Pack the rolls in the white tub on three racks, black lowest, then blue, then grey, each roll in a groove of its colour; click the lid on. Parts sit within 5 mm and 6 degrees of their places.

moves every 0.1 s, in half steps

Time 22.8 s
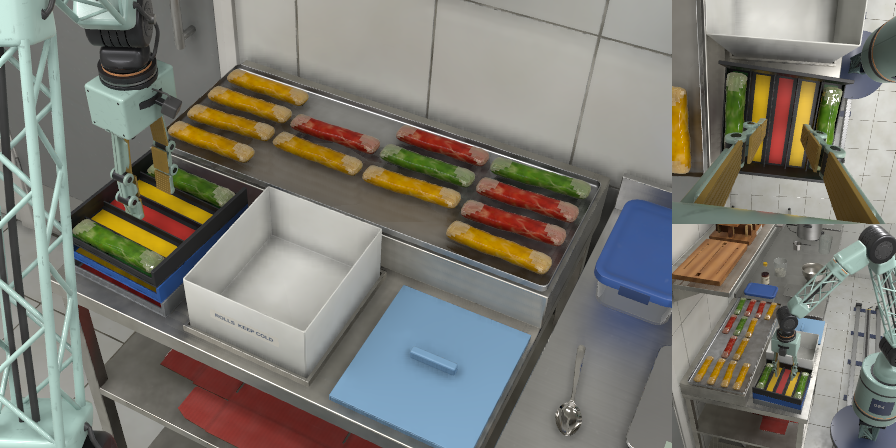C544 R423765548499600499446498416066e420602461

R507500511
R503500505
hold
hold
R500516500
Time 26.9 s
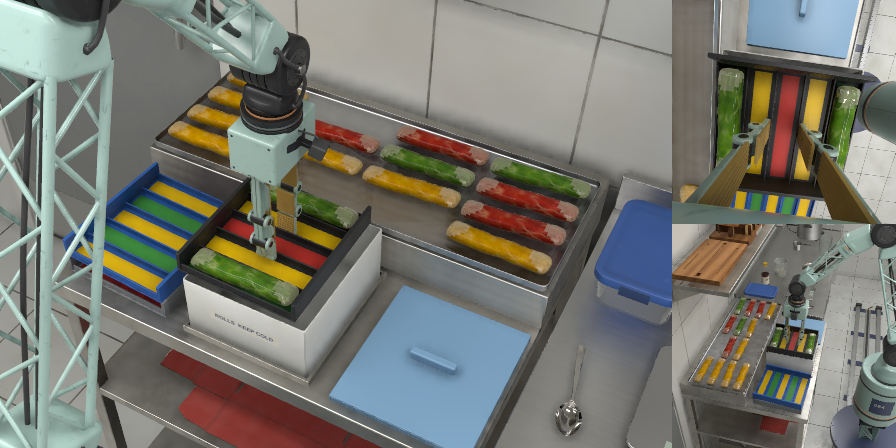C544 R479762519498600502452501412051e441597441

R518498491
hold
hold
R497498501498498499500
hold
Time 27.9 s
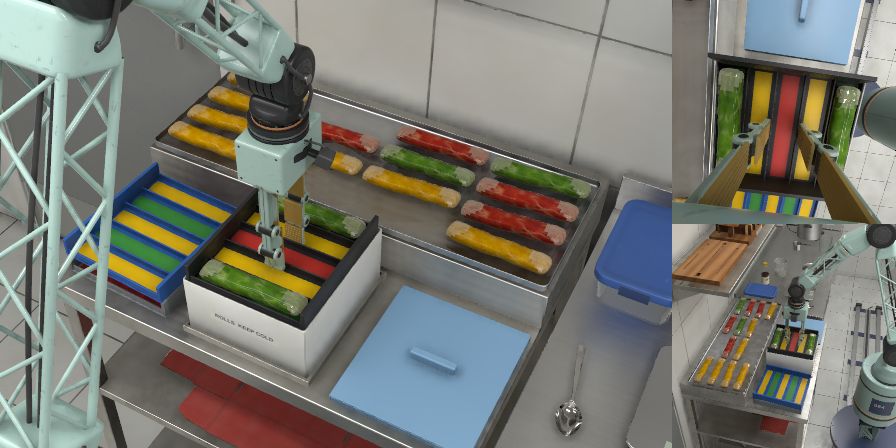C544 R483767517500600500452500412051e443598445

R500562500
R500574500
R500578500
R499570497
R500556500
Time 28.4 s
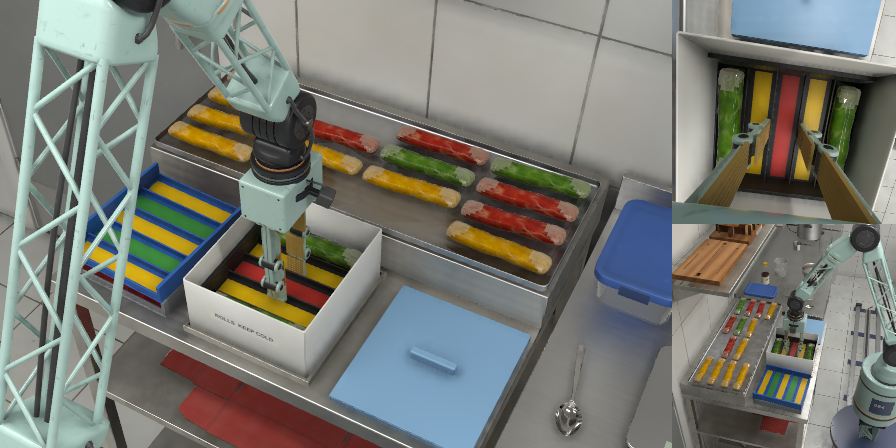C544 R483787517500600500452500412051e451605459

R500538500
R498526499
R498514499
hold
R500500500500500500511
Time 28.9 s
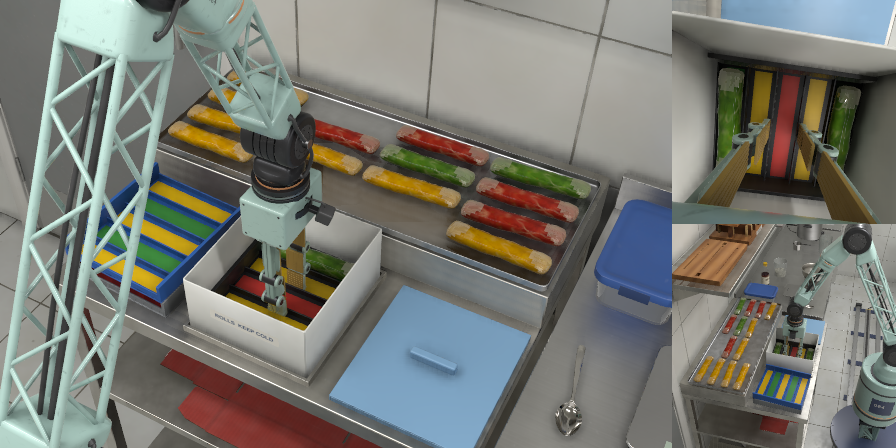C544 R482794517500600500452500412051e454608465

hold
hold
hold
hold
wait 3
R500480500
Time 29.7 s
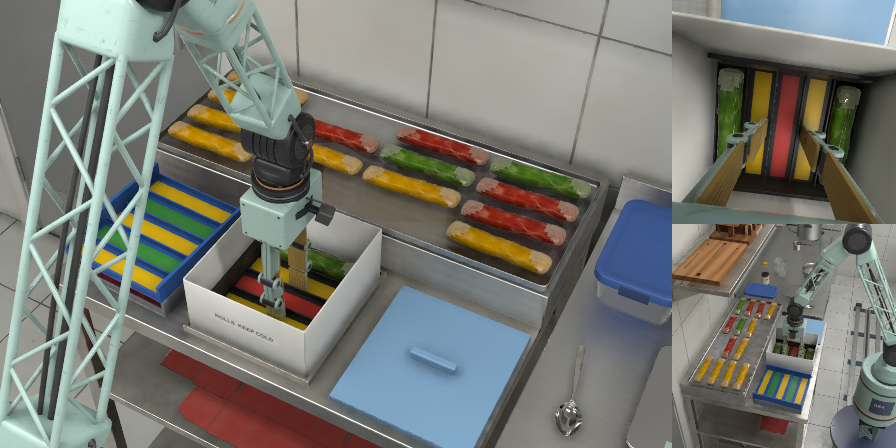C544 R483794517500600500452500412062e454608465

R500456500
R501434498
R500424500
R500416500
R504416501
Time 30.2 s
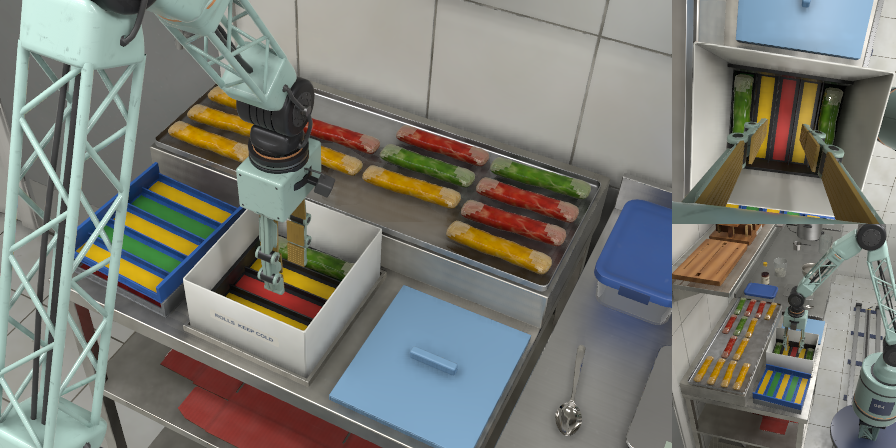C544 R483777517500600500452501412062e446601451

R525424502
R551434507497502501492
R581460511
R602488511
R612506513500502500500
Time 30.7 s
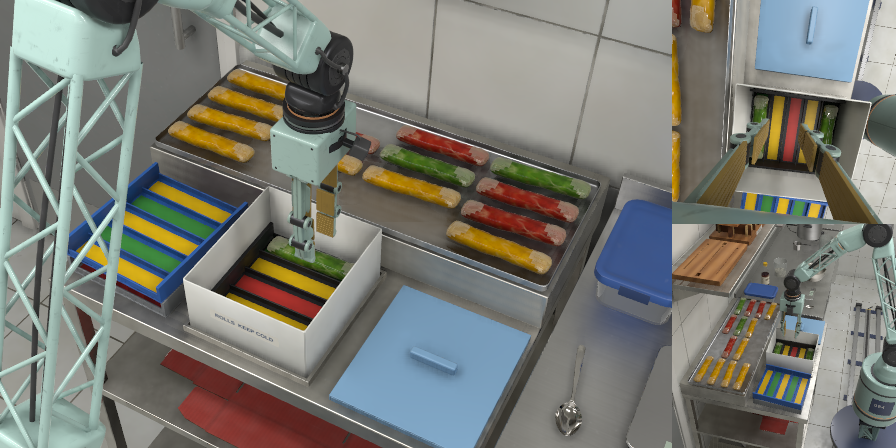C544 R498763519499600500452499412054e450600446

R612506513
R614506513499502496500
R614506513499502496500
R612506513
R613506511501502496500
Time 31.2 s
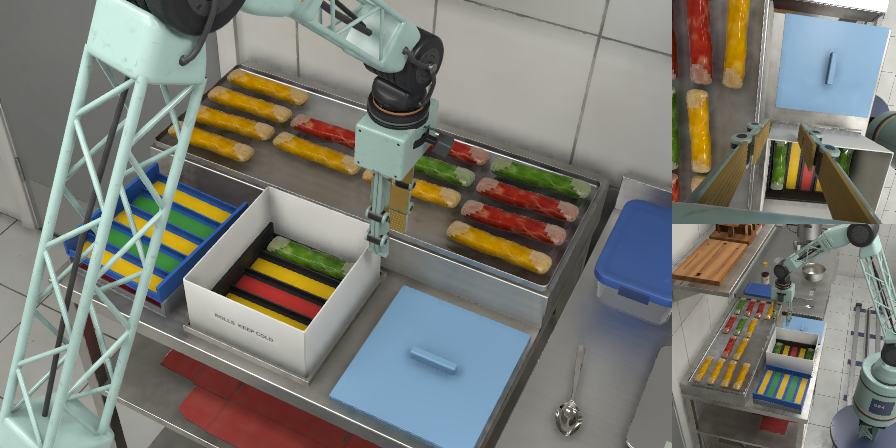C544 R528764523498600500450499413054e467607453

R612506513
R614506511499502496500
R612506513499504496500
R610506512
R598506510
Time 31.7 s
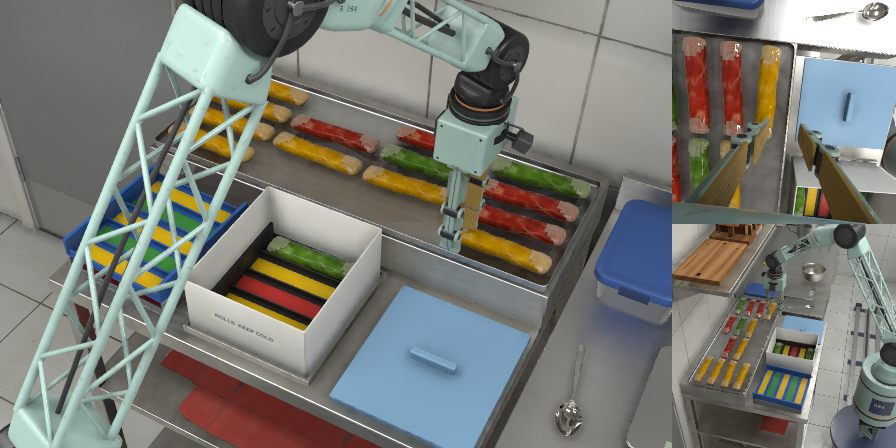C544 R558764526498600499448498414054e485617459

R583506509
R561506508502502494500
R540504505
R521502501
hold
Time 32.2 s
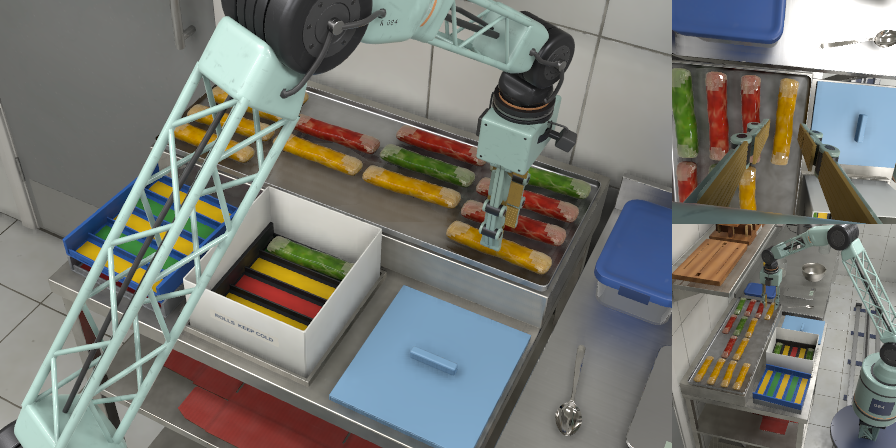C544 R572765528499600500448499415054e494623462

hold
hold
R500518500
R501532498
R501536498500498500500
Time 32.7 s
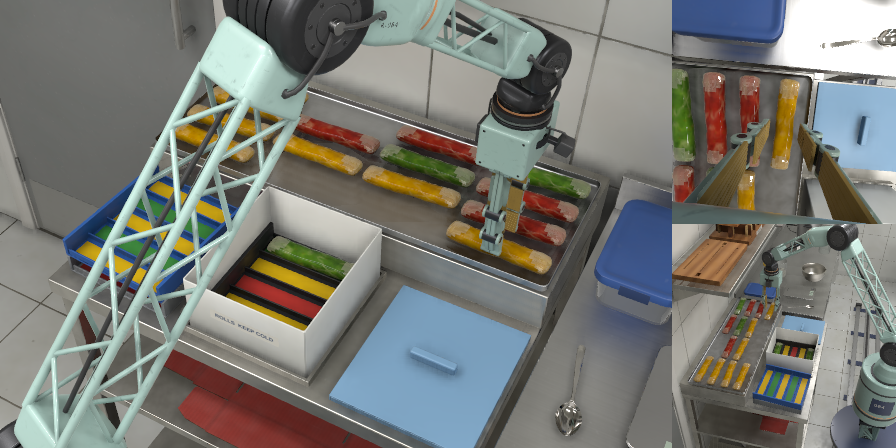C544 R572768528500600500448500415054e494624462

R501522498500498500494
R500512500
R500508500500500500481
hold
R500504500
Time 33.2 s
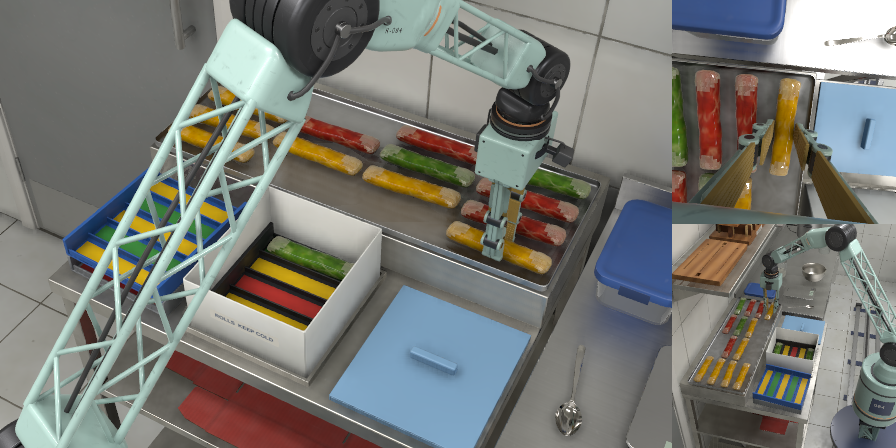C544 R572772528500600500448500414037e496625463

hold
hold
hold
R500474500
R496446501
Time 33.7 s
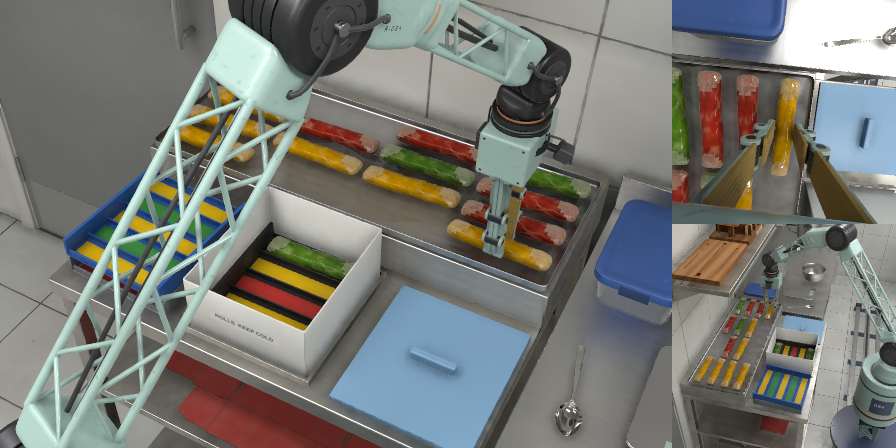C544 R572769528500600500448500414035e495624463

R471434499
R442448502
R417470501
R404488501500498500500
R398498501
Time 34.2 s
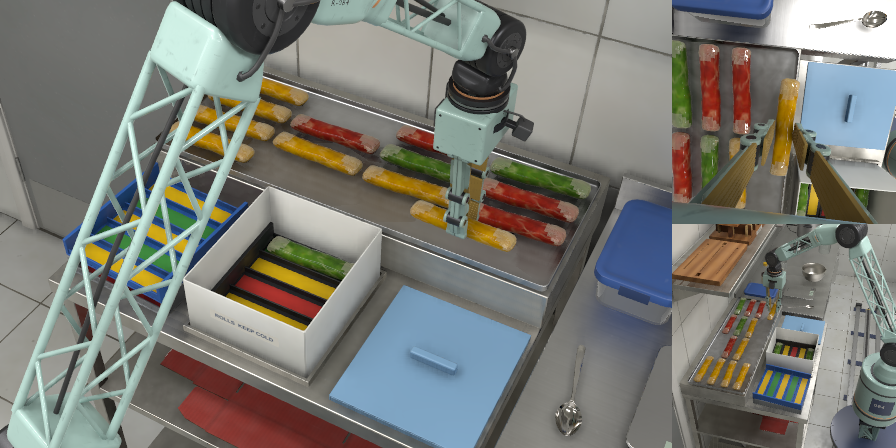C544 R553760528501600501449501414035e481615458

R396498501499498502500
R396500501499498504500
R398500501499498504500
R398498501499498504500
R398498501499498504500
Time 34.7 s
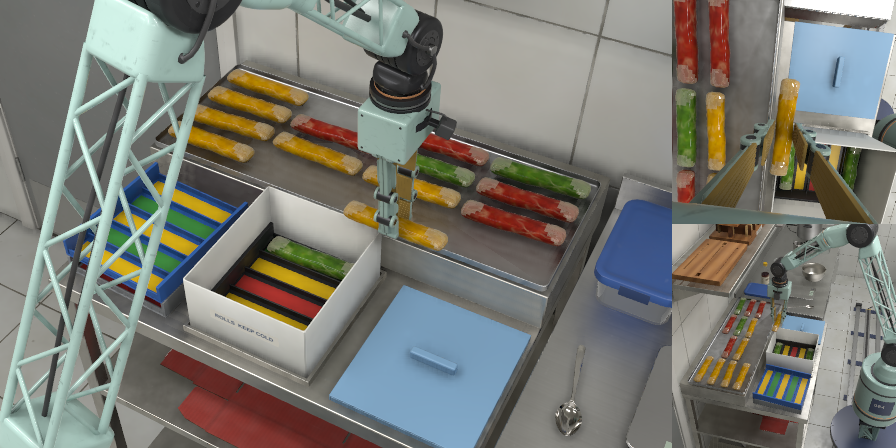C544 R525760528502600500450501413035e465607454

R398498501499498504500
R398498501
R400498502501498504500
R403500501501496504500
R413500500
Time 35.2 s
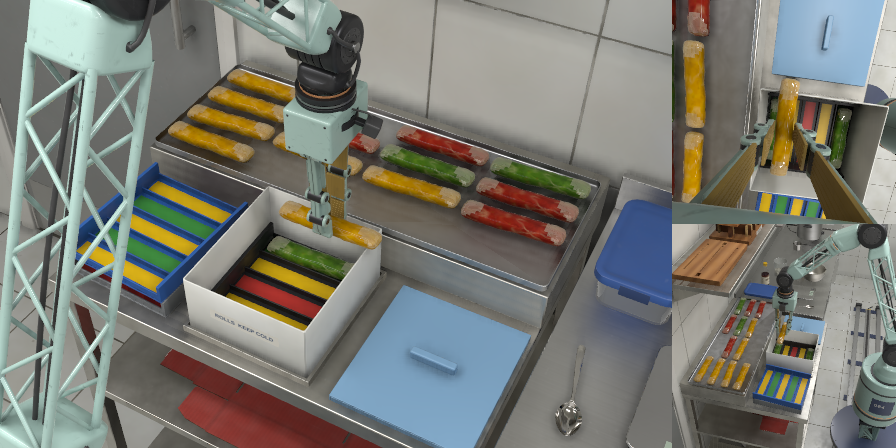C544 R498760528502600500452501412035e450601450

R428498501
R451498502
R468500502
R485500501
hold
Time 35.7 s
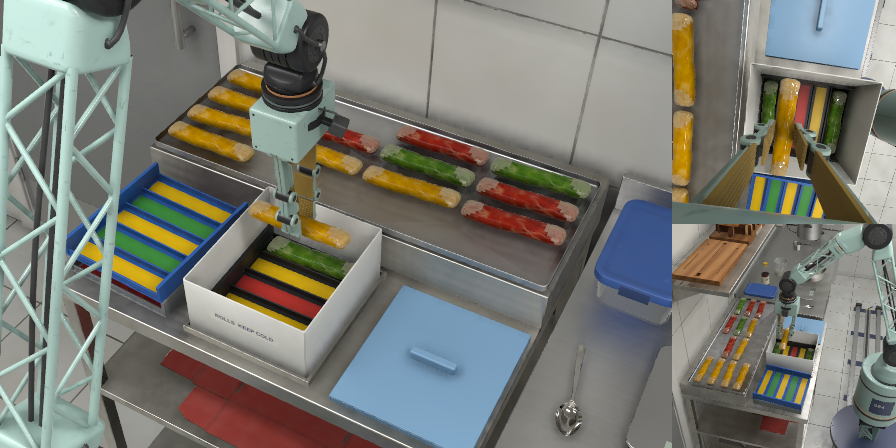C544 R488760528501600500452501412035e444599448

hold
hold
R500522500
R500546500
R499570502
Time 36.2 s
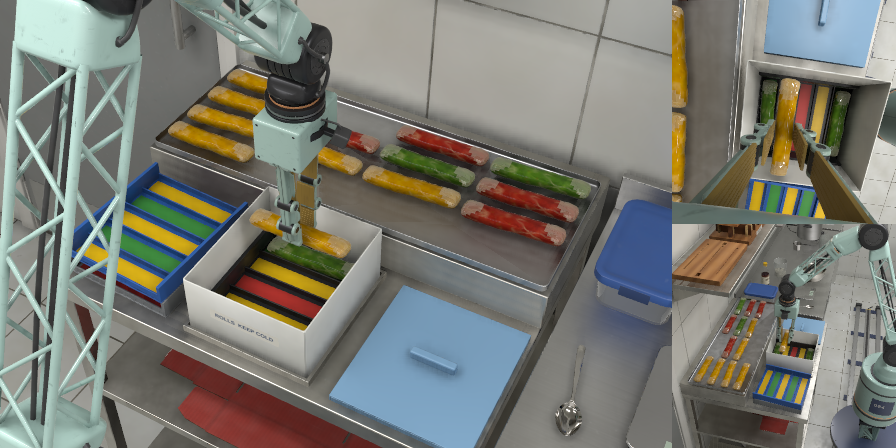C544 R488767528500600500452500412035e447601451

R498580499
R500582500
R501572498
R500556500
R500544500
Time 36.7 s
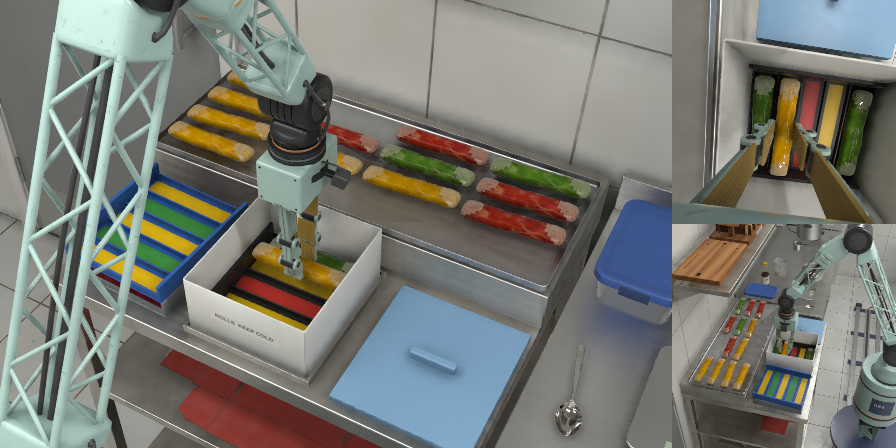C544 R488785528500600500452500412035e454608464

R500530500
R499522497500500500505
R500512500
hold
hold
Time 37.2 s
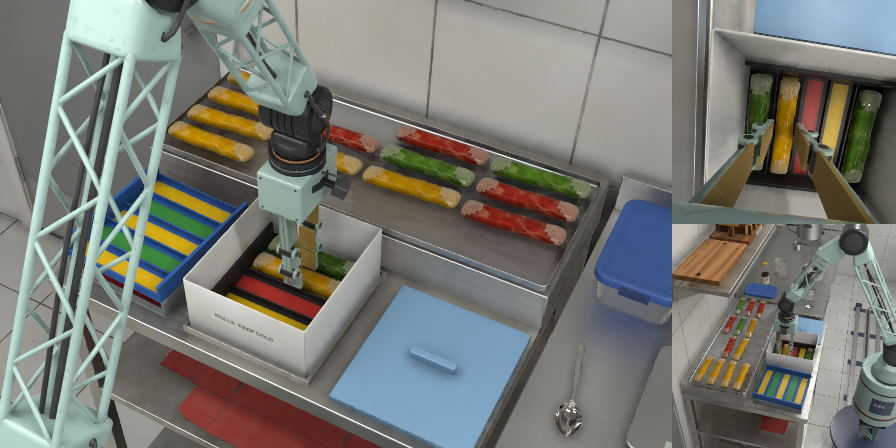C544 R488790528500600500452500412040e455610467

hold
hold
R500484500
R500466500
R498446499
R500438500
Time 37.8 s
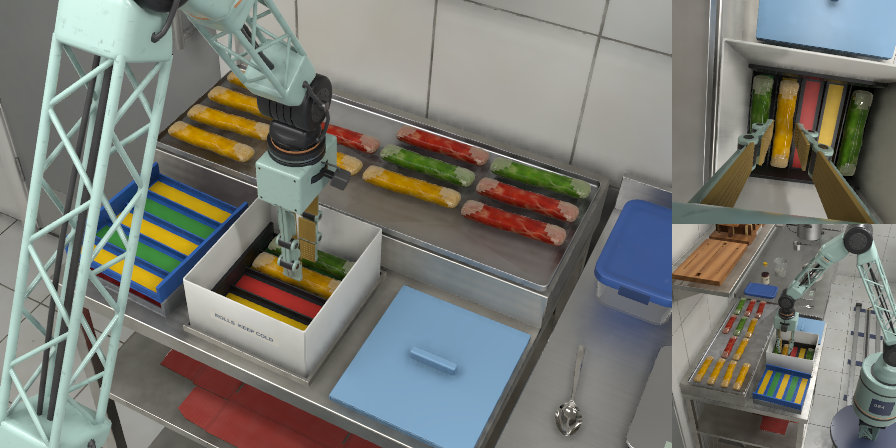C544 R488783528500600500452500412040e453607463

R500430500
R503430503
R518430515
R538436530498498499514
R560460546
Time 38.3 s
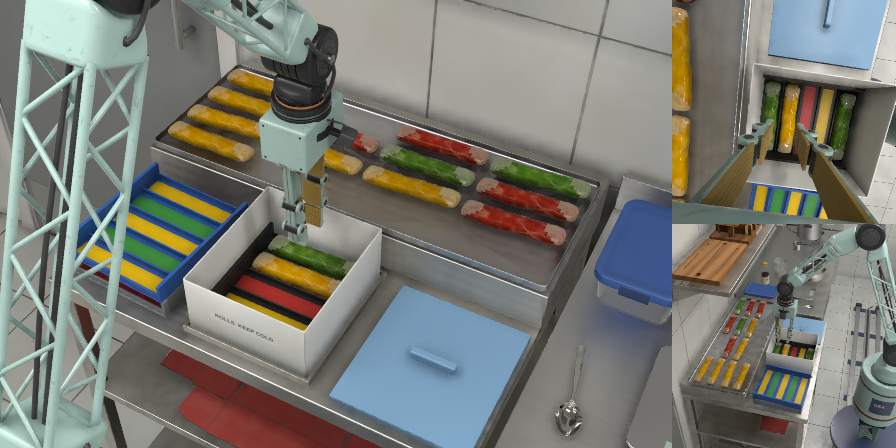C544 R492764531500600500453501412041e448602453

R575486559
R585502567
R585504567500498500500
R585506567
R586506565
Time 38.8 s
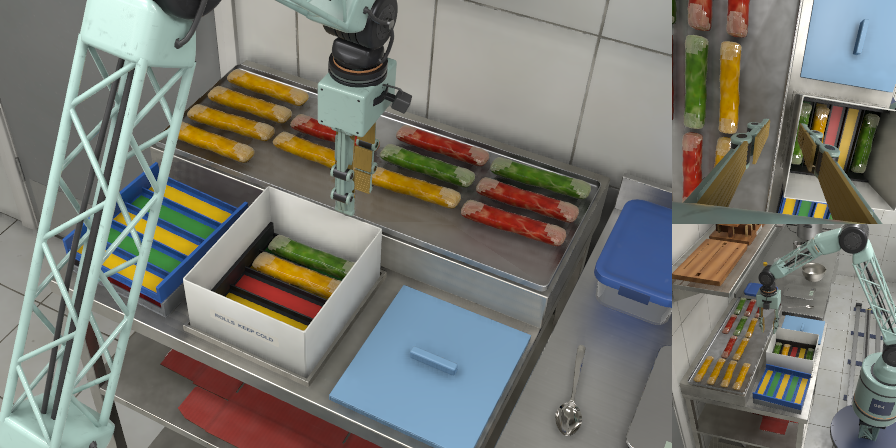C544 R513762548499600498454498411054e462611467

R584508564
R584512564
R574514557503498497500
R560512548
R545508536
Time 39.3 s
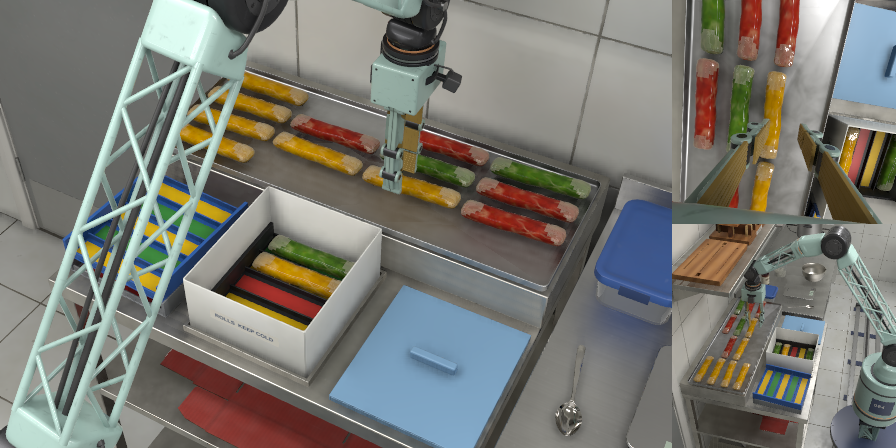C544 R533764563498600498455498411054e475623480

R530508523
R516504510
hold
hold
hold
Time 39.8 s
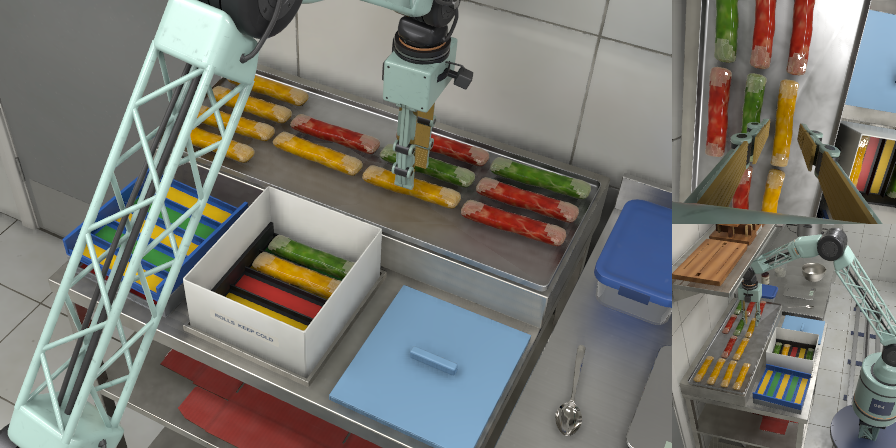C544 R537765566500600499455499411054e477626481

R500516500
R500532500
R500536500500498500500
R499524497500498500494
R501512498
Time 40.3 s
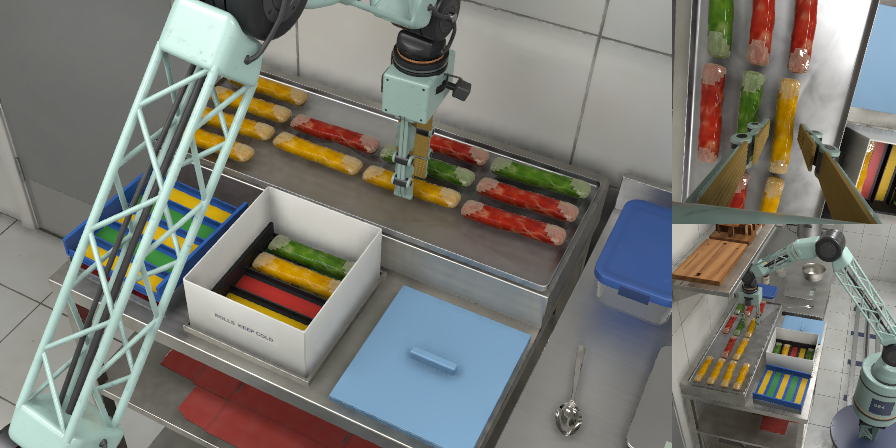C544 R537771566500600499456499410054e478628483

R502506501503500499481
hold
R498500499500500500500
R500502500
hold
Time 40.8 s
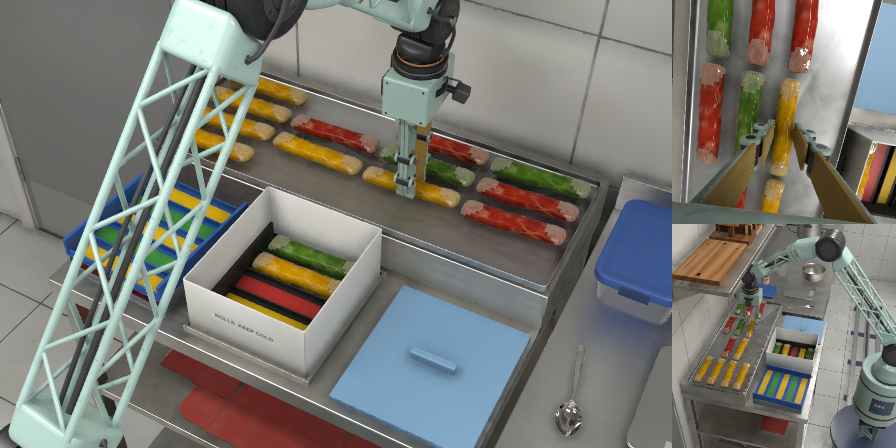C544 R537772566500600500456500410035e478628483

R500502500
hold
R500498500500500500497
R500474500500500500496
R495446496500500500508
R476438477500500500490
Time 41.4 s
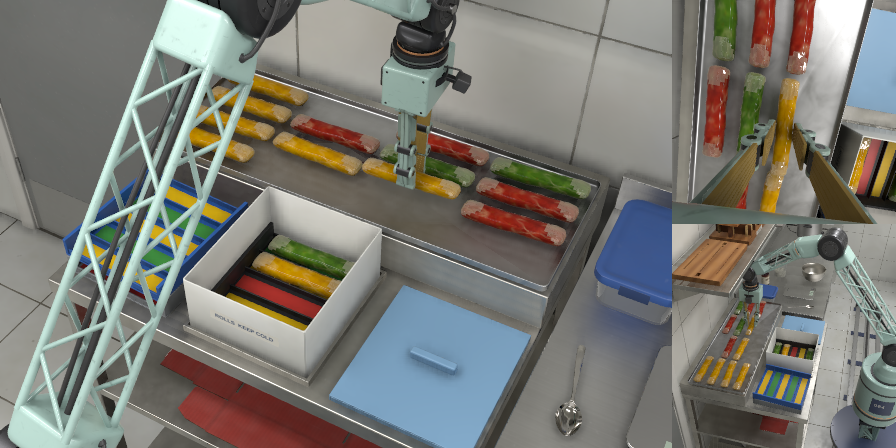C544 R536765565500600500456500410033e477625481

R455452457500502500510
R440472441
R430486432
R427496429497500501496
R425498428
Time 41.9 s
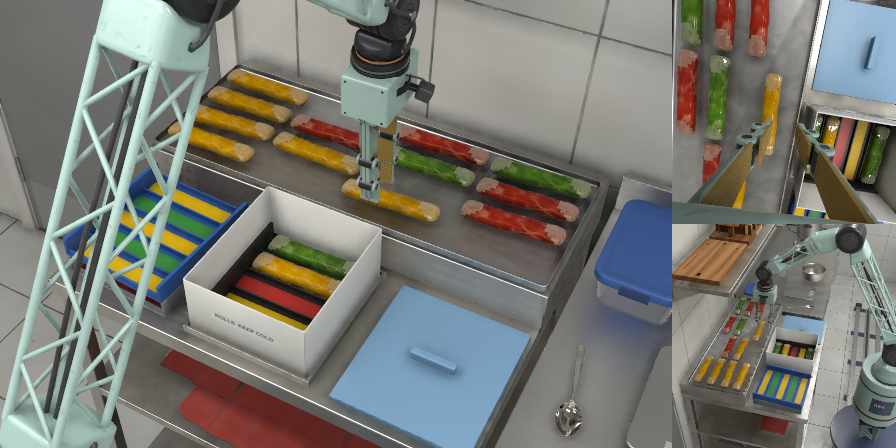C544 R521760550501600501455502411044e464612467

R440500441
R470500469
hold
hold
hold
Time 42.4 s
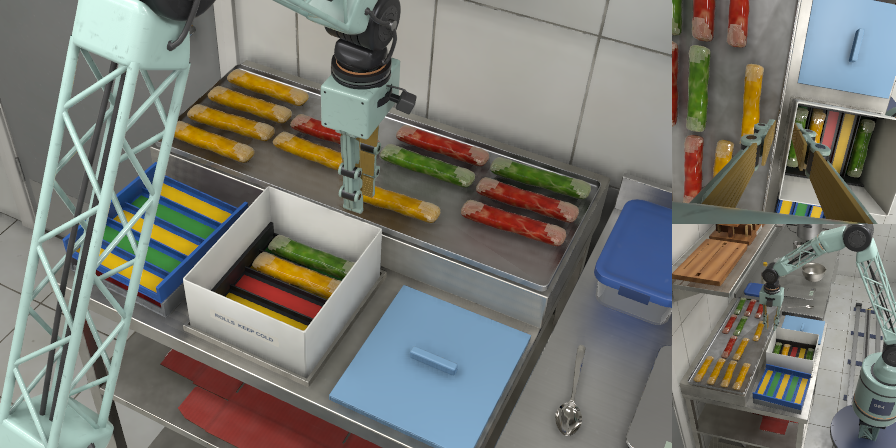C544 R513760542500600500455501411034e459608461

R513506513500500500520
R526510528500502500500
R541516541
R545518547500504500500
R541518546500504500500
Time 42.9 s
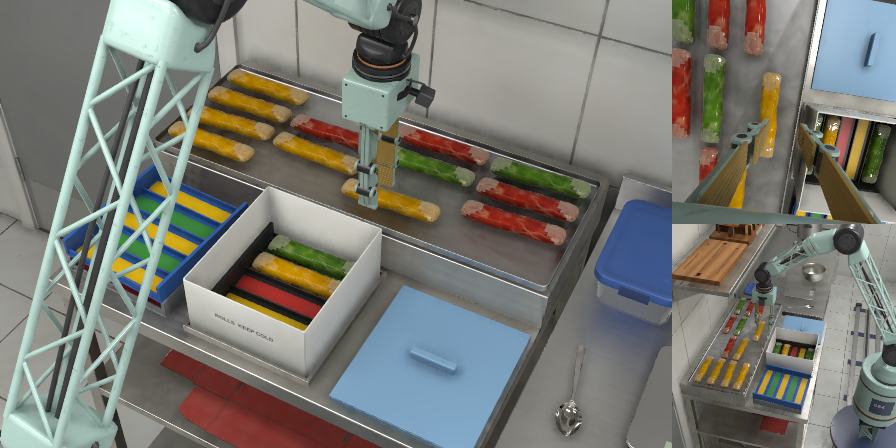C544 R521762550500600500453500412054e465613469

R536514538
R526510528
R515508518
R508504509
hold
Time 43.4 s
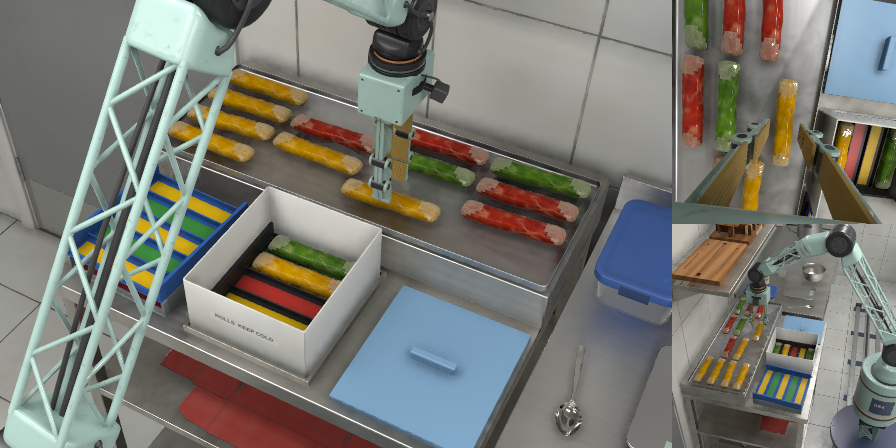C544 R527765557500600499452499412054e470619475

hold
hold
R500516500
R503532499500498500500
R503536499500496500500
